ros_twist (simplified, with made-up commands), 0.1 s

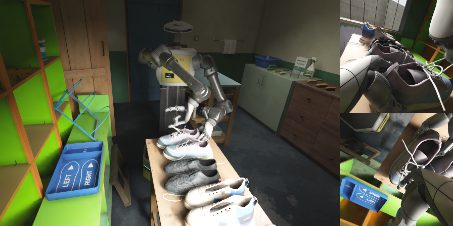R 656 -67 383, 11 -97 -23, 5 23 -97, 58, tips 10 0 134, 16 102 135, 7 47 80, -11 43 71. L 647 79 237, 6 -77 -63, -100 -7 -2, 66, tips 11 -7 134, 28 -89 135, 9 -90 135, -10 -93 131. Base. Camera 1611 -123 869, -90 6 -43, 4 100 5

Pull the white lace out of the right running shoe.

right_twist: {linear: {x: 0.000, y: 0.000, z: 0.000}, angular: {x: 0.00, y: 0.00, z: 0.00}}
right_gripper: {position: 0.058}
right_thumb: {thumb_x: 0.000, thumb_y: 0.000, thumb_z: 0.000}
right_index: {index_x: 0.000, index_y: 0.000, index_z: 0.000}
right_middle: {middle_x: 0.000, middle_y: 0.000, middle_z: 0.000}
right_ring: {ring_x: 0.000, ring_y: 0.000, ring_z: 0.000}
left_twist: {linear: {x: 0.000, y: 0.000, z: 0.000}, angular: {x: 0.00, y: 0.00, z: 0.00}}
left_gripper: {position: 0.051}
left_thumb: {thumb_x: 0.000, thumb_y: 0.000, thumb_z: 0.000}
left_index: {index_x: 0.000, index_y: 0.000, index_z: 0.000}
left_middle: {middle_x: 0.000, middle_y: 0.000, middle_z: 0.000}
left_ring: {ring_x: 0.000, ring_y: 0.000, ring_z: 0.000}
cmd_vel: {linear: {x: 0.000, y: 0.000}, angular: {z: 0.00}}
